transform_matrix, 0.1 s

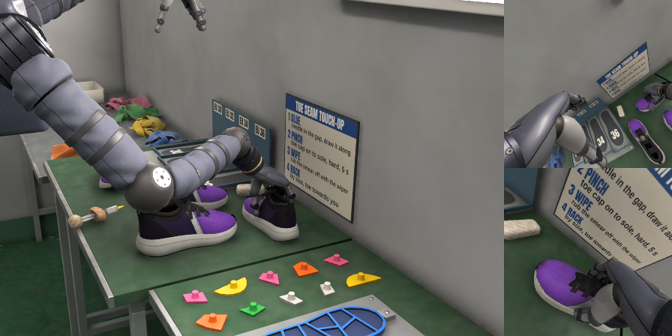R 624 -128 908, 1 0 -100, 100 7 1, 52, tips 16 11 124, 21 80 125, 4 77 125, -13 78 121, -28 78 109. L 488 114 1339, 0 0 -100, -100 0 0, 96, tips 15 12 123, 21 -106 124, 4 -106 125, -13 -107 122, -28 -104 102. Base. Camera 8 -1321 1504, 40 85 -34, 90 -43 0
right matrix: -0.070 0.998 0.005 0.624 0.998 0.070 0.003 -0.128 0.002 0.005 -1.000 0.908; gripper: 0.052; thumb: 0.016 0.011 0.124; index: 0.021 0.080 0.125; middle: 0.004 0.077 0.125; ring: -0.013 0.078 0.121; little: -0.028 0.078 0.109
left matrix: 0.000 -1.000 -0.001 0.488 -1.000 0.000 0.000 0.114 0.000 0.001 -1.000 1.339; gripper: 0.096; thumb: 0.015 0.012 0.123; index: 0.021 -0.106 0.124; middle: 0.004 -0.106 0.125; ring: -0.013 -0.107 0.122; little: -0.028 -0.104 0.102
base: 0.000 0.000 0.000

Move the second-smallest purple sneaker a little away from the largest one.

right matrix: -0.070 0.998 0.006 0.624 0.998 0.070 0.003 -0.128 0.002 0.006 -1.000 0.909; gripper: 0.006; thumb: 0.017 0.042 0.119; index: 0.020 0.061 0.122; middle: 0.004 0.065 0.122; ring: -0.012 0.072 0.120; little: -0.028 0.074 0.109
left matrix: 0.000 -1.000 0.000 0.487 -1.000 0.000 0.000 0.114 0.000 0.000 -1.000 1.339
